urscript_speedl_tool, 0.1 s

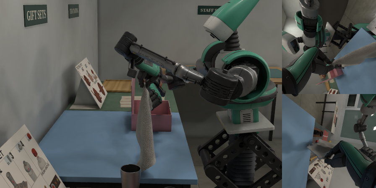R 16 439 1511, -62 61 -50, 63 0 -78, 0, tips 17 39 125, 22 50 126, 6 45 63, -10 43 56, -22 42 51. L 21 293 1368, -18 75 64, -98 -8 -18, 0, tips 16 -37 125, 17 -53 126, 6 -44 66, -10 -42 59, -21 -41 53. Base. Camera 644, 0 23 97, 100 -2 0

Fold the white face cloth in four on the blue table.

speedl(in_tool([-0.015, -0.083, -0.132, 0.70, 0.53, 0.36]), a=5) # right
rq_move(255) # right
set_thumb([0.000, 0.000, 0.000]) # right
set_index([0.000, 0.000, 0.000]) # right
set_middle([0.000, 0.000, 0.000]) # right
set_ring([0.000, 0.000, 0.000]) # right
set_little([0.000, 0.000, 0.000]) # right
speedl(in_tool([0.025, -0.019, 0.052, 0.02, -0.11, 0.06]), a=5) # left
rq_move(255) # left
set_thumb([0.000, 0.000, 0.000]) # left
set_index([0.000, 0.000, 0.000]) # left
set_middle([0.000, 0.000, 0.000]) # left
set_ring([0.000, 0.000, 0.000]) # left
set_little([0.000, 0.000, 0.000]) # left
set_base([0.000, 0.000, 0.00])
